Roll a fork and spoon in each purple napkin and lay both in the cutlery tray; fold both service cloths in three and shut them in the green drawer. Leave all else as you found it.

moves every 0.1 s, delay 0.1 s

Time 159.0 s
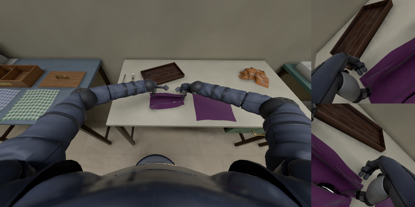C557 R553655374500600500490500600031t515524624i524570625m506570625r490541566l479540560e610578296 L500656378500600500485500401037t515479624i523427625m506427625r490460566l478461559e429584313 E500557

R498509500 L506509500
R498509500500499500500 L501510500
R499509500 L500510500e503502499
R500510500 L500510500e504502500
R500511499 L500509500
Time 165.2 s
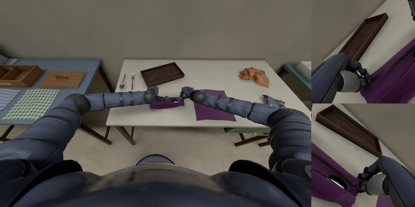C557 R553654368497598517486483598000t516541626i525550626m507550627r490543556l478542551e615582287 L502652367503598517483517403000t519457625i523445627m505466618r490457556l478458551e422587309 E500557

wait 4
L500500500
hold
hold
R501501494503500500500 L500500493503500499500
R501501489506500501500 L500500486506500499500
R500500487507500501500 L499501483508500499500
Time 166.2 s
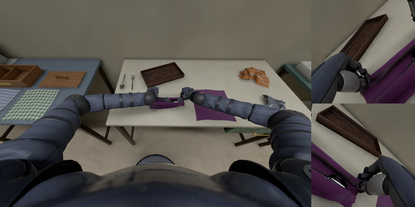C557 R553655366497598520486480597000t516541626i525550626m507550627r490543556l478542551e616583286 L502653365504598520483520404000t519457624i523445627m505466618r490457556l478458551e422588308 E500557

R500499488508500501500 L499501483508500499500
R501500489508500501500 L499501484507500499500
R501501489507500501500 L500502484507500499500e495507492
R500501489506500501500 L499503485506500499500
R500502488504500501500 L499504485504500499500
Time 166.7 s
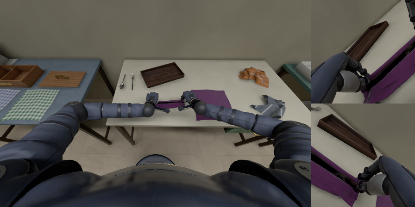C557 R553655361495594534487466593000t516541626i525550626m507550627r490543556l478542551e619587277 L502653357506594534484534407000t519456624i523445627m505466618r490457556l478458551e418594304 E500557

R501503488504500501500 L500505485504500499500
R501504489504500500500 L500506486504500499500
R500505489504500500500 L499508486503500500500
R500505490503500501500 L499508487503500500500
R501503494502500501500 L500505492
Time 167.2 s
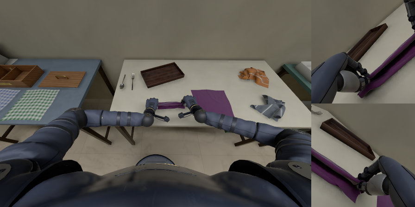C557 R553657355494591541487459590000t516541626i525550626m507550627r490543556l478542551e620591271 L502657349507591540484541410000t519456624i523445627m505466618r490457556l478458551e417599299 E500557

R501501498501500500500 L500501497501500500500
hold
hold
hold
R500502502498500500500 L499502504498500500500e501496505
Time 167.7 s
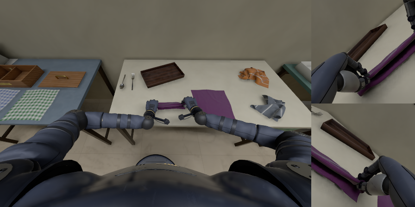C557 R553657354494591542487458590000t516541626i525550626m507550627r490543556l478542551e620591270 L502657348508591541484542411000t519456624i523445627m505466618r490457556l478458551e417600298 E500557

R500504504497500499500 L499503507497500500500
R500504505496500499500e498496509 L500503507497500501500
R500503505496500500500 L500502506496500501500
R500502503496500499500 L500501504496500501500
R500501501497500499500t503532485 L499501502497500501500t500473486m500499500
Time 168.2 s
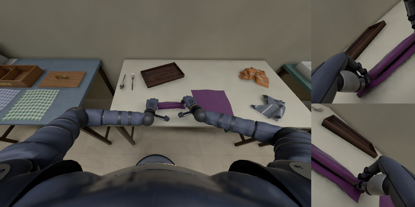C557 R553659355495593536487464592000t516541626i525550626m507550627r490543556l478542551e619590273 L502659351507593536484537408000t519456624i523445627m505466618r490457556l478458551e418598300 E500557

R500500501t502522490i496493496m498490493r500499502l500500501 L500500501498500500500t499483491i498512494m501492503r500501502l500501501
R500500500499500500500t500503497i499507500m499504497r500499503l501498505 Lt497501498i500499498m501485505r500502505l501502505
Rt500489499i500514501m500514499r500498508 Lt496515500i501491499m502475507r500504507
Rt500486500i500515501m502515500r500499505l501498506 Lt496517501i500491499m501481504r500502507l500501504
Rt499486500i499510499m501511500 Lt497515502i500492500m500486503
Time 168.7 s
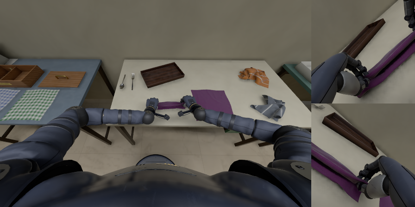C557 R553659356495594533487466593008t516537624i525560626m506559625r490541562l479540556e619590274 L502659351506594534484534407005t516463623i524439625m506446624r490460562l479460555e418598300 E500557

Rt500494500i499503499m500504500r500500502 Lt499505501i500497500m500492501r500499503l500500502
Rt500499500m499500500r500500502l500500502 Lt500501500r500500502
Ri500499500m500499500r500500502l500500501 Ll500500502
Rr500500502
hold
R500500500 Ll501501501
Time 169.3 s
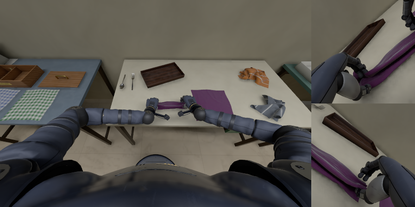C557 R553659356495594533487466593022t515528624i524566625m506565625r490540566l478539560e619590274 L502659351506594534484534407022t515472624i524434625m506435625r490460566l478460559e418598300 E500557

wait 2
R500495497 L499495497
R501491495 L498490495
R501489495 L498489495
R501490496 L499490496
R501491498 L500491497
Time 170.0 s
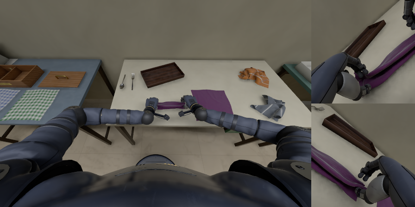C557 R553656354495594534487466593022t515528624i524566625m506565625r490540566l478539560e621588273 L501656349506594534484534408022t515472624i524434625m506435625r490460566l479461560e417597300 E500557

R500492499499500500500t500495500i500504500m500505500 L500493499499500500500t500504500i500496500m500495500
R499493501495500499500t500493500i500507500m500507500 L500494501495500501500t500507500i500493500m500493500
R500494502491499498500 L500495503490500502500e501488510
R499496504487499498500 L500496505487501503500i500497500e503484513
R499496506484499497500 L501496507484501503500
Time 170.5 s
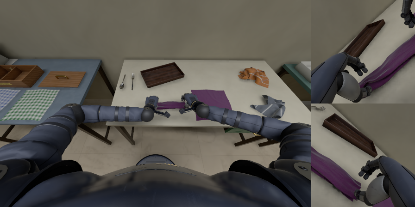C557 R553652354496596527486473595034t515522624i524572625m506572625r490540566l478539560e622584275 L501652349505596526483527405034t515478624i524428625m506429625r490460566l479461560e416594303 E500557

R498496507483498497500 L502496508483501503500
R497496508483498497500 L502496510483501503500
R497497509483499497500e488484527 L502497512484501503500
R496497511483499497500e485487527 L502497513484501503500
R496497512483499497500e482491525 L502498515483500503500
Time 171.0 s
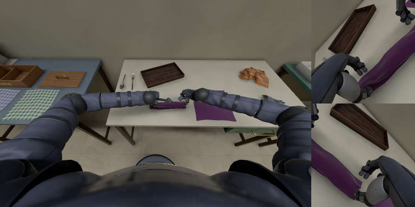C557 R552651357501600496483505598036t515522624i524572625m506572625r490540566l478539560e618576288 L502650353499600496481496402036t515479624i524428625m506428625r490460566l479461560e420586310 E500557

R495498513483499497500e479493525 L502498517483500503500
R495498514484499497500 L502499518483501504500
R494499515484499497500 L503499519484501504500
R494499516483499497500 L504499520484501503500
R494500516484499497500 L503500519485500502500
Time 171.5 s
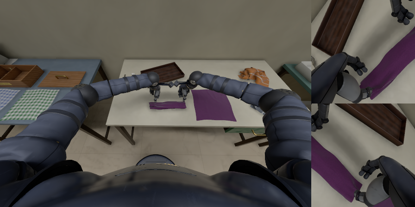C557 R550649363507593464482536591036t515522624i524572625m506572625r490540566l478539560e605572302 L503649361492593464481463409036t515479624i524428625m506428625r490460566l479461560e433580316 E500557

R496500510491499498500 L501500512491500501500
hold
hold
hold
hold
